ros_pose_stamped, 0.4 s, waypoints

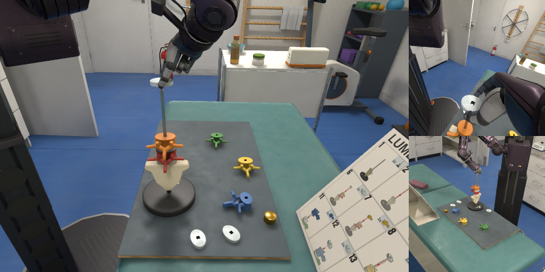R 200 -292 345, -39 27 -88, 58 82 0, 20, tips 13 15 105, 13 58 105, 6 37 54, -9 35 48, -18 35 44. Base. Camera -80 -731 525, 57 63 -53, 75 -67 2
pose: {position: {x: 0.2001, y: -0.2922, z: 0.3449}, orientation: {x: -0.293, y: -0.925, z: -0.072, w: 0.231}}
gripper: {position: 0.0196}
thumb: {thumb_x: 0.0132, thumb_y: 0.0152, thumb_z: 0.1046}
index: {index_x: 0.0126, index_y: 0.0579, index_z: 0.1051}
middle: {middle_x: 0.0055, middle_y: 0.0369, middle_z: 0.0545}
ring: {ring_x: -0.0085, ring_y: 0.0353, ring_z: 0.0484}
little: {little_x: -0.0185, little_y: 0.0347, little_z: 0.0441}
base: {forward: 0.0000, left: 0.0000, turn_left: 0.000}

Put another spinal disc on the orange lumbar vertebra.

pose: {position: {x: 0.2004, y: -0.2923, z: 0.2885}, orientation: {x: -0.291, y: -0.926, z: -0.072, w: 0.231}}
gripper: {position: 0.0050}
thumb: {thumb_x: 0.0133, thumb_y: 0.0229, thumb_z: 0.1036}
index: {index_x: 0.0133, index_y: 0.0505, index_z: 0.1042}
middle: {middle_x: 0.0055, middle_y: 0.0369, middle_z: 0.0546}
ring: {ring_x: -0.0086, ring_y: 0.0353, ring_z: 0.0483}
little: {little_x: -0.0177, little_y: 0.0340, little_z: 0.0434}
